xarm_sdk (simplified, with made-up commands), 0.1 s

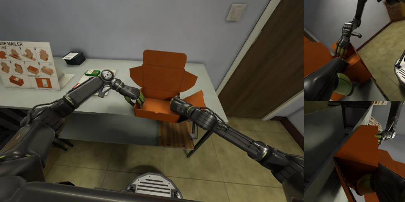R 518 -97 863, 84 -12 -53, 15 99 1, 0, tips 15 39 124, 21 51 125, 5 51 125, -12 51 121, -28 47 109. L 480 132 858, -8 -26 -96, 13 95 -27, 7, tips 16 -38 123, 20 -60 125, 4 -60 125, -13 -60 121, -27 -61 109. Base. Head 6 49. Camera 99 9 1350, 66 7 -75, 10 -99 0
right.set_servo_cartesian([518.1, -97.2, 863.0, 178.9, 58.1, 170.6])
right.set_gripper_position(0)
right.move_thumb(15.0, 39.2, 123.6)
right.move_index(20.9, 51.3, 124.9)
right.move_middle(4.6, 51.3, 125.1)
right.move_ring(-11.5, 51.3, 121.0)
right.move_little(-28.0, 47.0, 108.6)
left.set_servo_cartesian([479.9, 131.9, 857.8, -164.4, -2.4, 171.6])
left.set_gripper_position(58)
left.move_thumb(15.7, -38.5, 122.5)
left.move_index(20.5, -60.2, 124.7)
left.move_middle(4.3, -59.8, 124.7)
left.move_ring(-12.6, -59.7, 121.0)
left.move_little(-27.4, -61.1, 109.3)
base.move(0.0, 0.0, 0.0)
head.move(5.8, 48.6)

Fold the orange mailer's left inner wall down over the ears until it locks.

right.set_servo_cartesian([519.2, -98.9, 858.4, 178.9, 58.1, 170.4])
right.move_thumb(19.3, 68.2, 109.6)
right.move_index(19.5, 36.2, 117.8)
right.move_middle(4.9, 41.3, 119.4)
right.move_ring(-11.2, 45.8, 118.0)
right.move_little(-26.2, 47.2, 108.2)
left.set_servo_cartesian([480.2, 131.4, 854.6, -169.7, -10.0, 171.2])
left.set_gripper_position(1)
left.move_thumb(17.7, -48.5, 118.5)
left.move_index(20.5, -56.2, 122.7)
left.move_middle(3.7, -58.5, 124.3)
left.move_ring(-12.6, -58.7, 121.0)
left.move_little(-27.1, -59.2, 109.0)
base.move(0.0, -0.1, 0.0)
